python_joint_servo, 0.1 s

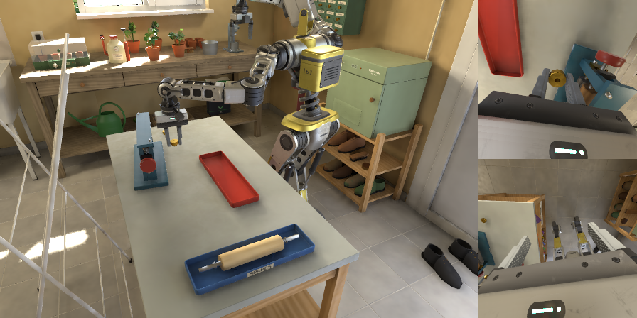R joints 126 3 -100 67 -54 97 -117, 436 31 412, 0 0 -100, 0 -100 0, 110. L joints 103 131 -96 84 81 -93 112, 58 683 162, 0 0 -100, 36 93 0, 31. Torso joints 429. Base. Camera -916 1178 720, 66 -55 -51, -64 -77 0
right.servo_j([2.198, 0.044, -1.753, 1.169, -0.939, 1.688, -2.037])
right.gripper.move(0.110)
left.servo_j([1.805, 2.287, -1.680, 1.468, 1.407, -1.623, 1.963])
left.gripper.move(0.031)
torso.move(0.429)
base.move(0.000, 0.000, 0.000)

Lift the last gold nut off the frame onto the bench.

right.servo_j([2.199, 0.044, -1.753, 1.167, -0.938, 1.689, -2.037])
left.servo_j([1.875, 2.347, -1.818, 1.519, 1.361, -1.535, 1.979])
left.gripper.move(0.000)
